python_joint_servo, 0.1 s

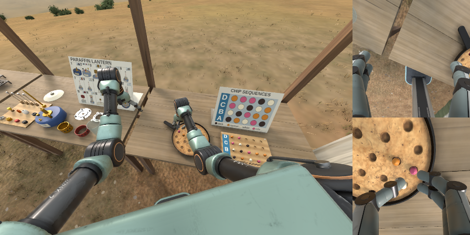R joints 27 -11 68 -9 -95 -62, 564 -152 88, 0 0 -100, 41 91 0, 19, tips 0 -19 145, 12 17 146, -12 17 146. L joints 48 -10 67 -8 -115 94, 626 152 268, 0 0 -100, 0 -100 0, 126, tips 0 75 145, 12 -74 147, -12 -74 147. Torso joints 859. Base. Camera 130 -19 793, 59 -14 -79, -23 -97 0
right.servo_j([0.479, -0.186, 1.186, -0.165, -1.663, -1.081])
right.gripper.move(0.019)
right.move_thumb(0.000, -0.019, 0.145)
right.move_index(0.012, 0.017, 0.146)
right.move_middle(-0.012, 0.017, 0.146)
left.servo_j([0.832, -0.181, 1.173, -0.135, -2.006, 1.649])
left.gripper.move(0.126)
left.move_thumb(0.000, 0.075, 0.145)
left.move_index(0.012, -0.074, 0.147)
left.move_middle(-0.012, -0.074, 0.147)
torso.move(0.859)
base.move(0.000, 0.000, 0.000)

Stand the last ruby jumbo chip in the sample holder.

right.servo_j([0.505, -0.174, 1.133, -0.150, -1.642, -1.078])
left.servo_j([0.858, -0.183, 1.110, -0.132, -1.976, 1.659])
base.move(-0.002, 0.001, 0.001)
